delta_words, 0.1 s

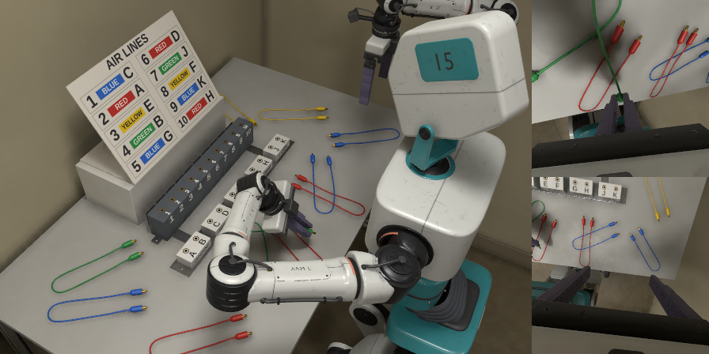R 302 869 1179, 0 100 0, 50 0 87, 128. L 113 1098 863, 53 83 19, 18 -33 93, 13. Base. Camera 1173, 1 72 69, 100 -1 0

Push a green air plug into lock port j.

R right 0 tipaway 0 L right 34 up 2 away 52 tipaway 7 cw 3 tipleft 7 close 13
